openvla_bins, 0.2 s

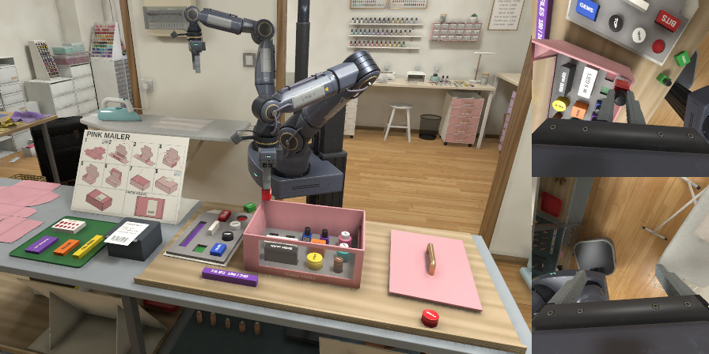R -313 -491 1686, 0 92 40, -27 -38 88, 110. L 2 19 1106, 0 91 41, -5 -41 91, 17. Base. Camera 655, 0 -92 -40

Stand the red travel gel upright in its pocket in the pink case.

128 128 128 128 128 128 255 140 158 125 128 140 134 1 128 128 128
